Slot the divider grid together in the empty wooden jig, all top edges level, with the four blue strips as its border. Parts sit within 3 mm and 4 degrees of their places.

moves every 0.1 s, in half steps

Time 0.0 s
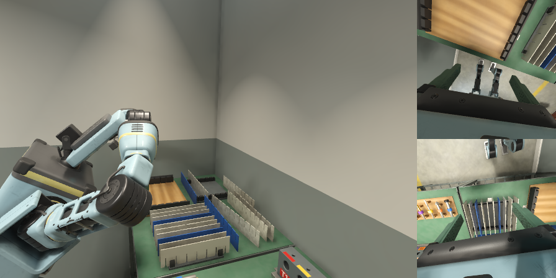C512 R439586448500600500452500588110e449568381 L412592526501600500547499412110e361562578

hold
L512502505
L529506512500498500500
L553512521500496500500
L573516531500494500500
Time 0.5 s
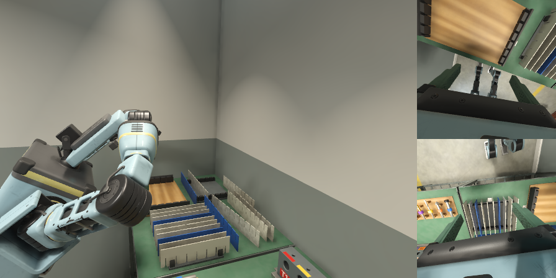C512 R439586448500600500452500588110e449568381 L421593529501600500549499413110e364563577

L585518536502494501500
L589518537500494500500e540510471
L589518537500494500500
L589518537501492498500
L588518536501492498500
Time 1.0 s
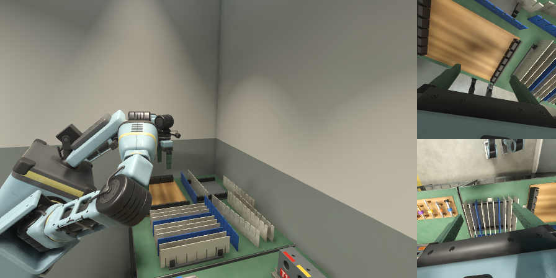C512 R439586448500600500452500588110e449568381 L444598540500600500554500416110e376567569

L584516535501494498500
L569514527500496500500
L548510520501496498500
L528504511501498498500
L510500503
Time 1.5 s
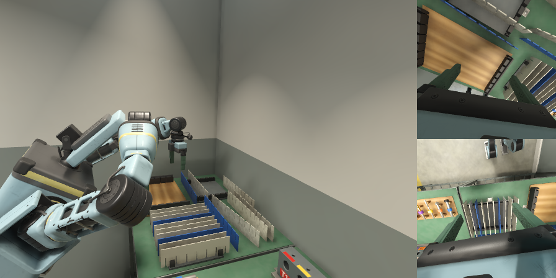C512 R439586448500600500452500588110e449568381 L458600546500600500557500418110e386571558

hold
hold
R500498500 L500498500
R500492500e500492500 L500490500e503500500
R498478499e497480500 L500476500e507500498
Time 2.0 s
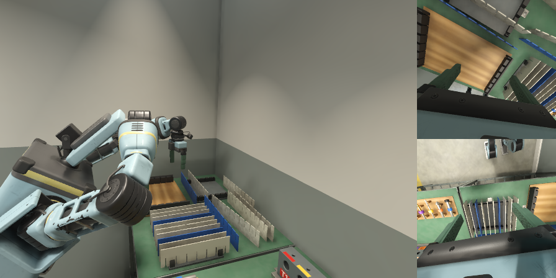C512 R439585448500600500452500588110e449568381 L458599546500600500557500418110e387571558

R498464499e494466498 L498464499e510492495
R498454499501500498500e493456499 L498454499501500498500e510484488
R497448500e492454501 L500446500e508476481
R500452500e493458502 L500452500e506470481
R500460500e494462500 L500462500e500466487
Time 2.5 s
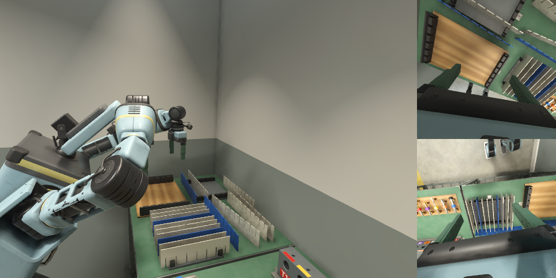C512 R439572448501600501452500588110e447557381 L458586546501600500557500418110e389566554

R500466500e496464499 L500466500e498466490
R500464500e496462499 L500462500e500464487
R500460500e496458499 L500458500e499458486
R500456500e494456500 L500456500e497454485
R500458500e494458500 L500458500e496456486
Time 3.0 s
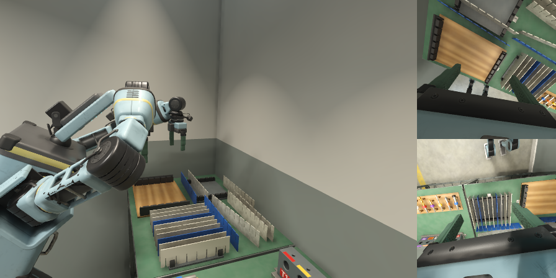C512 R439561448501600501452500588110e446546380 L458575546501600501557500418110e388555551

R500458500e493458499 L500458500e497456485
R500458500e493458499 L501458498e497456482
R500462500e494460500 L500462500e500460479
R502470501e494464498 L500470500e498464480
R504484501e495472496 L502488501499500502500e499476486
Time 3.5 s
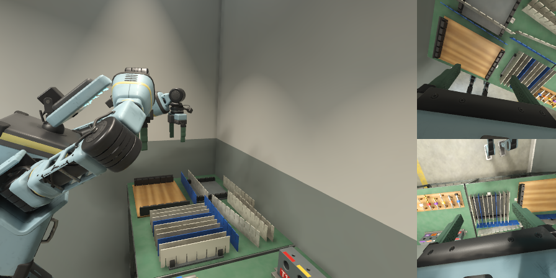C512 R439551448501600500452500588110e444535380 L458565545500600500557500418110e388544546

R504496501499500502500e500486497 L503502503e501490493
hold
hold
hold
hold
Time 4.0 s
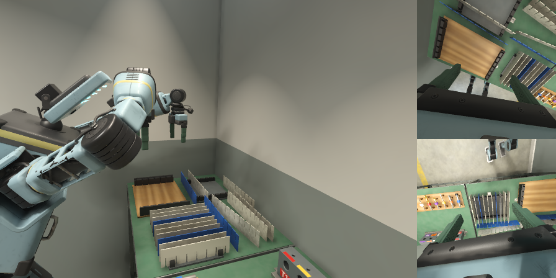C512 R439551448500600500452500588110e444533380 L458566546500600500557500418110e388543545

B501500501
B506500510
B515500524
B525500540
B534501553
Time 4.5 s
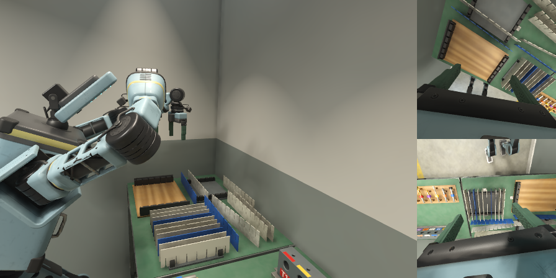C512 R446551461500600500445500583110e454533390 L456565560500600500564500423110e387543551

B541502563
B544502568
B545502570
B543502568
B538502561
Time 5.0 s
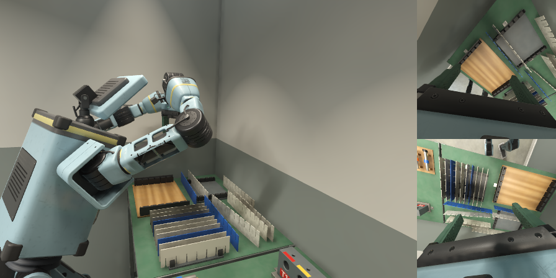C512 R460551503500600500426500567110e485533436 L446566602500600500581500442110e380543575

B531501550
B523500537
B514500522
hold
hold
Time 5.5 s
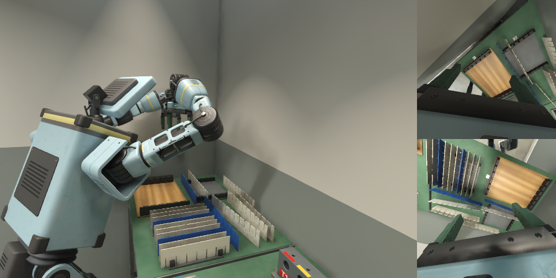C512 R463551520500600500420500559110e496533460 L438566616500600500586500450110e375543585

hold
hold
hold
R502510510500508500460
R503520515500518500460
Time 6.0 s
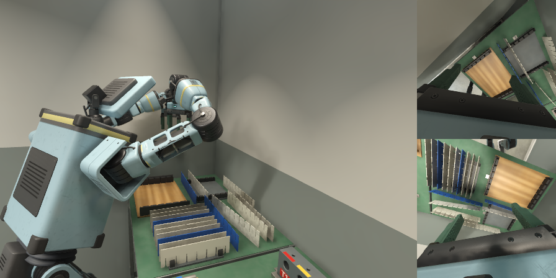C512 R462553520500600500422500563100e495533459 L438566616500600500586500449110e375543585

R502528523500526500460
R502536528500534500460
R504540532500538500460
R504540535500538500460
R504540535500538500467e498500514
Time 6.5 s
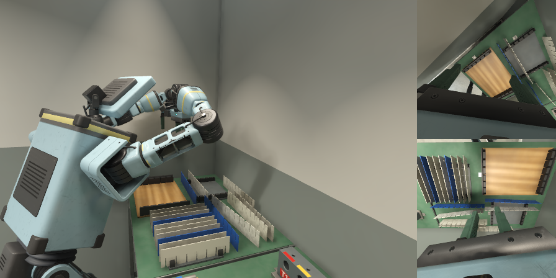C512 R463563529500600499447500585028e496536463 L438566616500600500586500449110e375543585

R503540534500536500500
R504540532500536500500
R505542534500538500500
R505542534501538498500
R505540534501538498500
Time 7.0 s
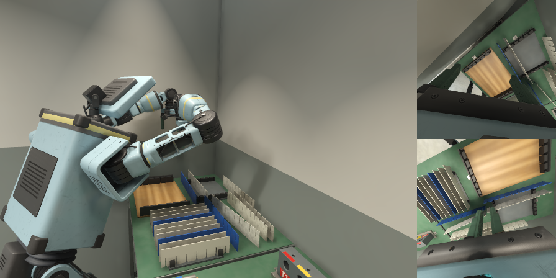C512 R464574538500600499479501598017e496537469 L438566616500600500586500449110e375543585

R504540532500538500500
R503540534502538501500
R504540535500538500500e496502520
R505542534500536500500
R504540532501536498500
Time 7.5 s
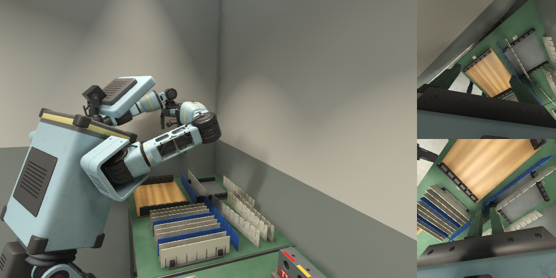C512 R465585547500600499515501599017e495539475 L438565616500600500586500449110e375543585

R504542532500538500500
R504540535500538500500
R504540535500538500500
R503540534501538498500
R504542532501538498500
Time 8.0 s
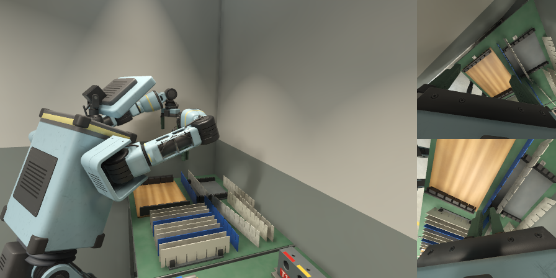C512 R466596556500600499549501587017e494542483 L438565616500600500586500449110e375543585

R505540534500536500500
R504540532500536500500e489506528
R504542532500538500500e489508528
R504540532501538498500
R505540534501538498500
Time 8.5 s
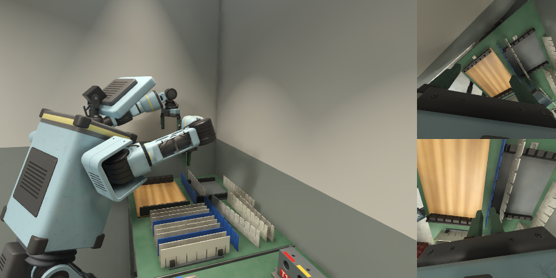C512 R467607565500600499576501565017e491546491 L438565616500600500586500449110e375543585

R505542534500538500500
R504542535500536500500
R504544532500536500500
R502554528500532500500
R503564521501524498500
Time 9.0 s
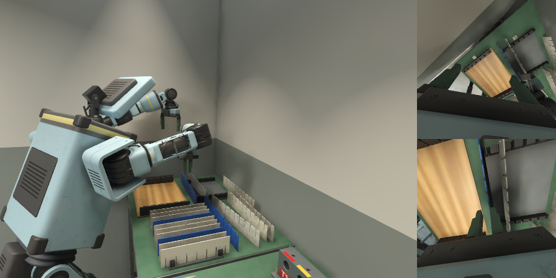C512 R468621574499600498593502537017e488552499 L438565616500600500586500449110e375543585

R502558513501514498500
R500542506500506500500
R499524502
R500510500
hold
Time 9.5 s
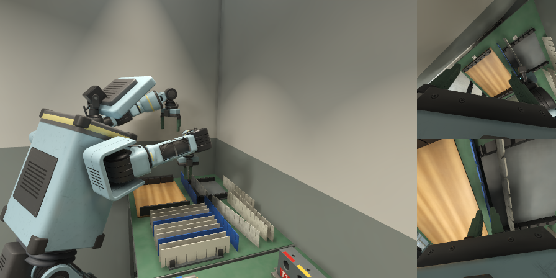C512 R468629575499600499595501532017e487557502 L438565616500600500586500449110e375543585

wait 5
R500500497
hold
R500500500
hold
R499502502
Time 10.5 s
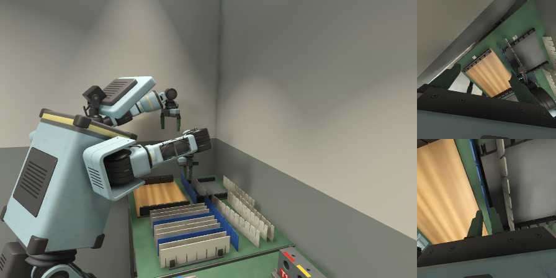C512 R468629575499600499595501532017e487557502 L438565616500600500586500449110e375543585

R500516506503500500500
R499532510
R499542507e496518507
R500544503e496516507
R502536501
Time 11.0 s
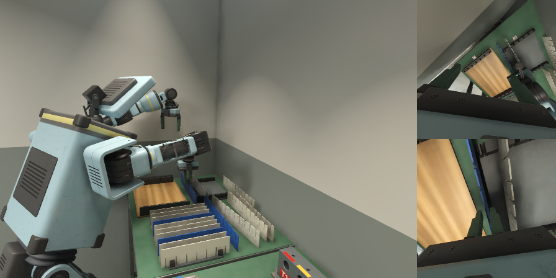C512 R468637576499600500595501532017e487561504 L438565616500600500586500449110e375543585

R500526500
R500510500
hold
R500500500
hold
R500500500500500500483
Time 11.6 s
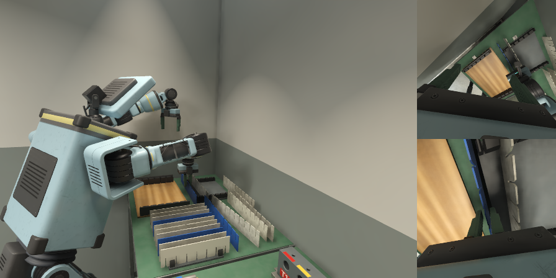C512 R468640576499600500595501532017e486563504 L438565616500600500586500449110e375543585

hold
hold
hold
R500496500
R500482500
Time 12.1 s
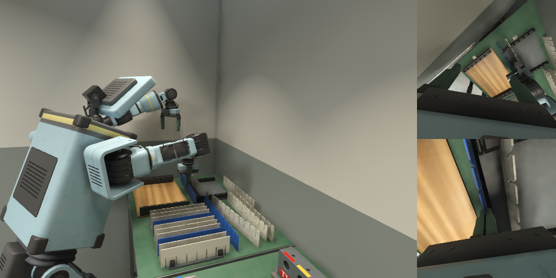C512 R468640576499600500595501532002e486563504 L438565616500600500586500449110e375543585

R500462500
R500436500
R497416500
R494404498
R484406491497498500500
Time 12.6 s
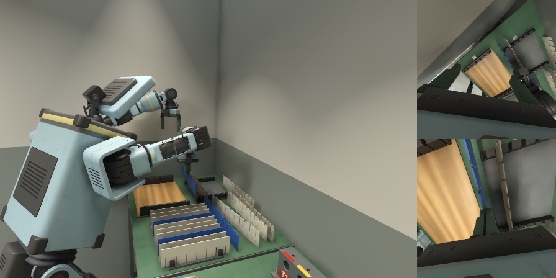C512 R467622576499600500595501533002e487554502 L438565616500600500586500449110e375543585

R466434481496496499500
R447470473494496498500e492470501
R447514473491496498500e492488506
R460544479493496499500e494510513
R478556489e499520510
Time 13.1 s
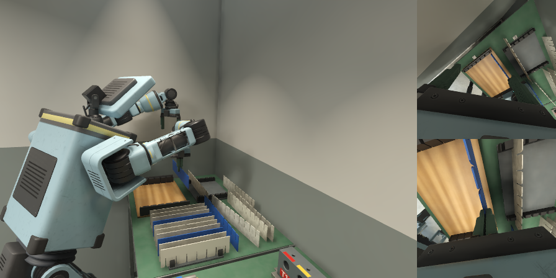C512 R456618570501600495593501536002e485549502 L438566616500600500586500449110e375543585

R493544496
R498526499500500500500
R498510499
L500500500
hold
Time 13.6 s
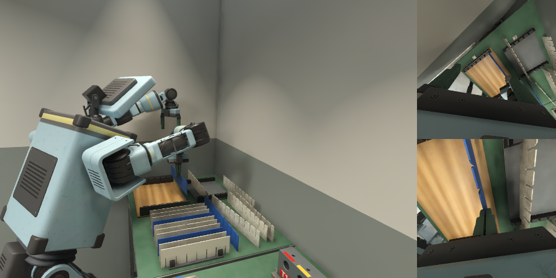C512 R455624569501600494593501536002e485551503 L438565616500600500586500449110e375543585

hold
R502510501
R502522501
R499526504
R498522506
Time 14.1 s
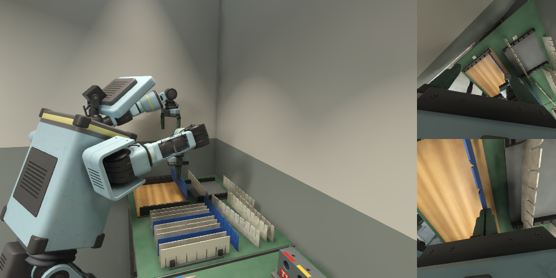C512 R455628570501600494593501536002e485553504 L438566616500600500586500449110e375543585

R498520506503500500500
R499520502504500501500
R499520502506500502500
R499524502506500502500
R500528500506500502500
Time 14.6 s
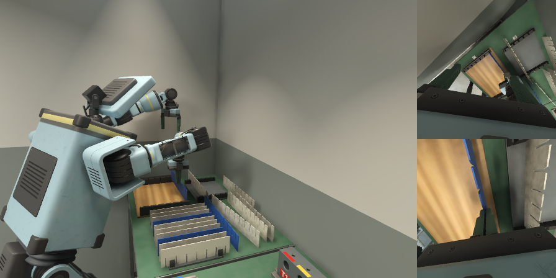C512 R455634569500600499593501536002e486556503 L438565615500600500586500449110e375543585

R500530500
R500524500502500501500
R500514500
R500506500
hold
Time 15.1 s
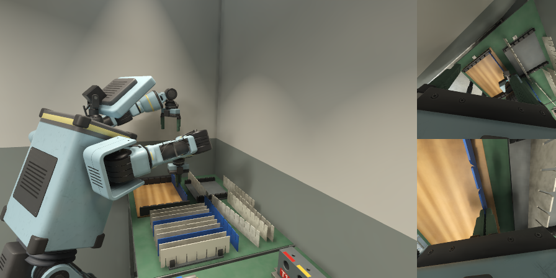C512 R455638569499600500593501536002e487559503 L438565616500600500586500449110e375543585

hold
R500500500501500498515
hold
hold
hold
R500490500
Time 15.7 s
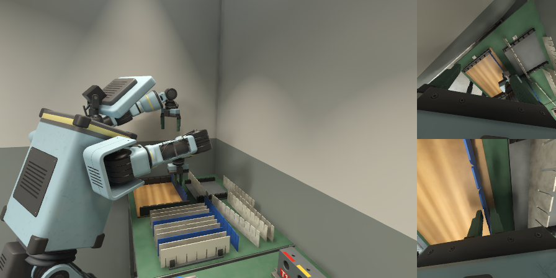C512 R455638569500600500593500536017e487559503 L438565616500600500586500449110e375543585

R500472500
R502448501
R506430502
R522428508
R545442518
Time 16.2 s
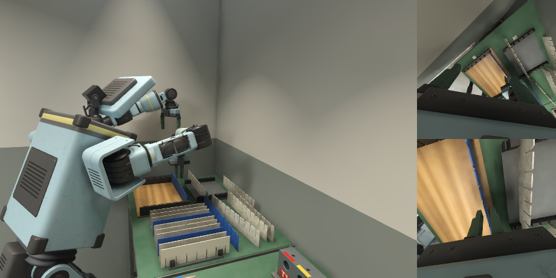C512 R457624570500600500593500536017e487553500 L438565615500600500586500449110e375543585

R566466528499500502500
R579486534e496506507
R580504532e495512509
R575518530
R557526523501500498500
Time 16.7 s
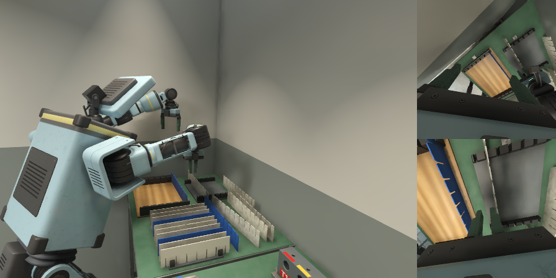C512 R477621579499600500593501536017e486555502 L438565615500600500586500449110e375542585

R529532512
R510524506
R502514501
hold
R501502498
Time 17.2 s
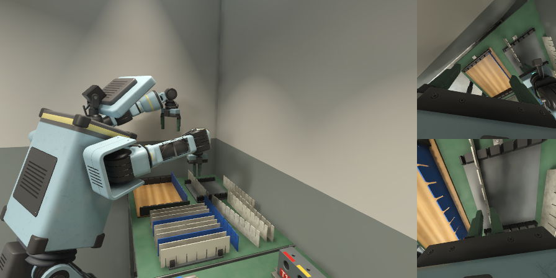C512 R480626581499600500593500536017e486559504 L438565616500600500586500449110e375543585

hold
hold
hold
R499518502
R500536503
R502546501
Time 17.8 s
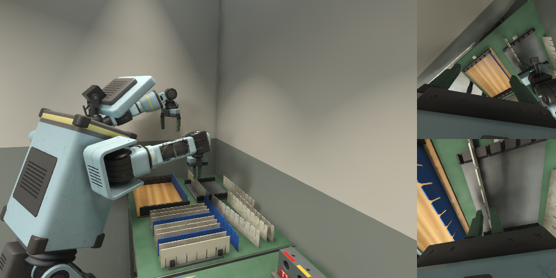C512 R481632581499600500593500536017e486561504 L438565616500600500586500449110e375543585

R502544501
R500536500
R500524500
hold
R500502500
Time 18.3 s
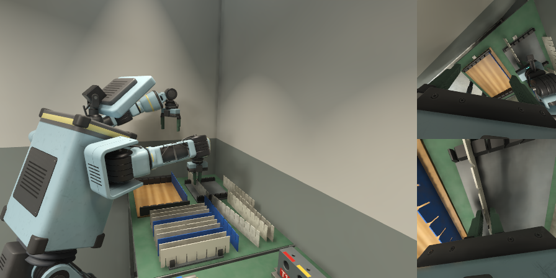C512 R481638581499600500593501536017e486565505 L438565616500600500586500449110e375543585

hold
R500500500
R500500500500500500483
hold
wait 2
R500498500
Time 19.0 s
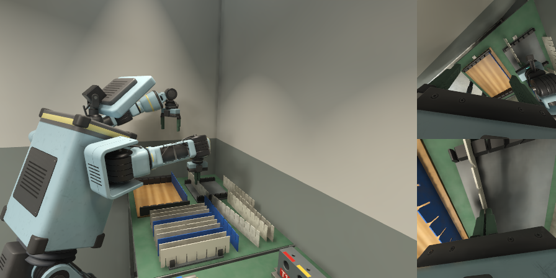C512 R481638581499600500593500536002e486565505 L438565616500600500586500449110e375543585

R500484500
R500466500
R500444500
R498428499
R493416496
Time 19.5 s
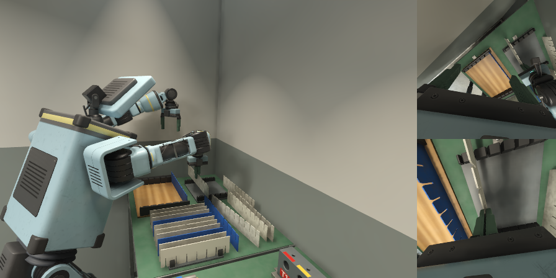C512 R481627581499600501593500536002e486559504 L438565616500600500586500449110e375543585

R482416493e496448489
R458432485497500500500
R434456475
R418480467496500499500
R411496463496500499500
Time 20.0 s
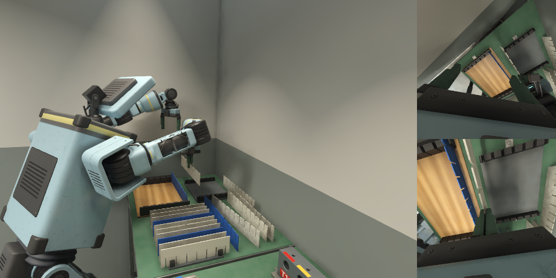C512 R468612575500600499593500536002e486548501 L438565616500600500586500449110e375543585

R409506462496500499500
R414512466496500499500
R431532473494500500500
R453550481
R475550489
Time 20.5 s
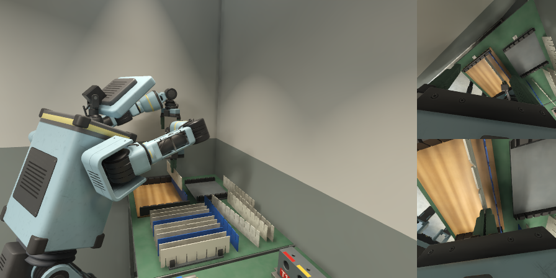C512 R448619566501600495593501536002e484548502 L438565615500600500586500449110e375543585

R490538497500500500500e497512510
R498522499e496500505
R500508500e499500502
hold
R500502500
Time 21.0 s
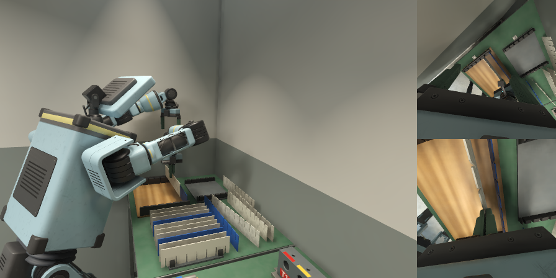C512 R447624566501600495593501536002e484550504 L438565615500600500586500449110e375543585

hold
hold
R500510500
R502520501
R502526504
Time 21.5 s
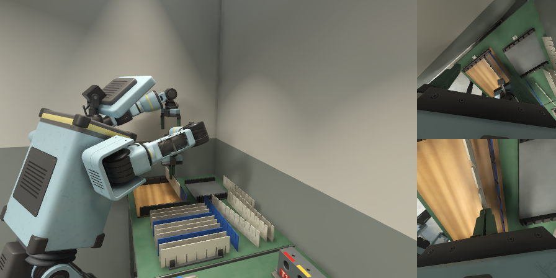C512 R447627566501600495593501536002e484551504 L438565616500600500586500449110e375543585

R499524507
R498522506503500500500
R497518503504500501500
R499520502506500502500
R500524503506500502500
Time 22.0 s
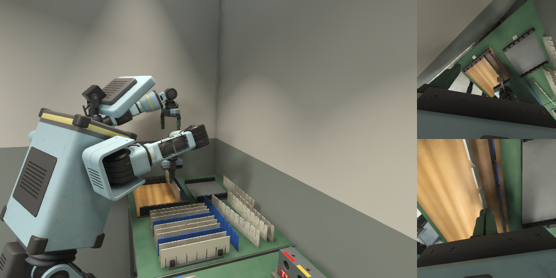C512 R447633566500600498593501536002e484554504 L438565615500600500586500449110e375543585

R500528500506500502500
R500530500
R500524500
R500516500502500501500
hold
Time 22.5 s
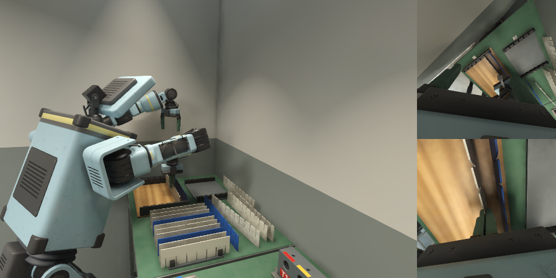C512 R447638566499600500593501536002e486558503 L438565616500600500586500449110e375543585

hold
hold
R500500500500500500536
hold
hold
hold
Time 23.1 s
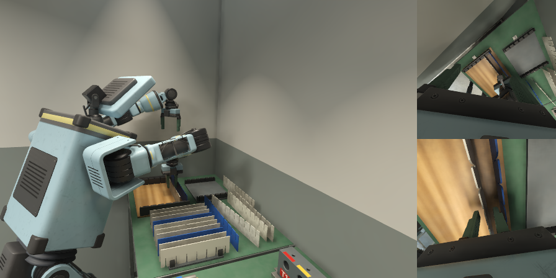C512 R447639566499600500593501536037e486558504 L438565616500600500586500449110e375543585

hold
hold
R500498500
R500478500
R502456501
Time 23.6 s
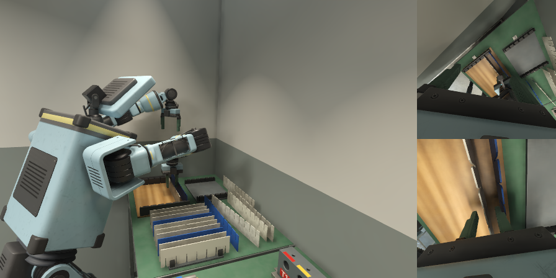C512 R447637566499600500593501536038e486557503 L438566616500600500586500449110e375543585

R508432499
R520422498501500498500e504454477
R547436498
R574460497501500496500
R593482496501500496500
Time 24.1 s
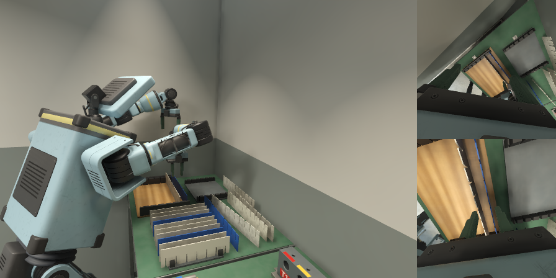C512 R454621566500600501593499536038e489549496 L438565615500600500586500449110e375543585

R602494495501500496500
R603500496501500496500
R603502496501500493500
R605502495501500493500
R605500495502500494500
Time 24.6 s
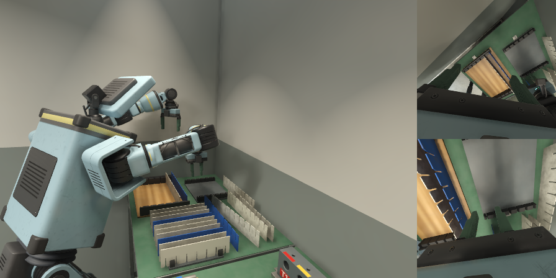C512 R484620565505600503593494536038e494552488 L438565616500600500586500449110e375543585

R605500495502500494500e509504484
R605500495502500494500
R603498496502500494500
R603500496502500494500
R603502496502500494500
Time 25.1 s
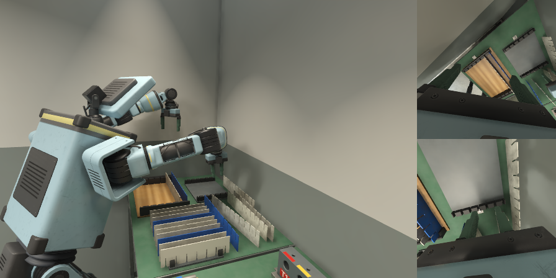C512 R513620565510599505593489536038e496555486 L438565616500600500586500449110e375543585

R603504496502500494500
R589518497502500494500
R571534497
R541540498501500496500
R517536502
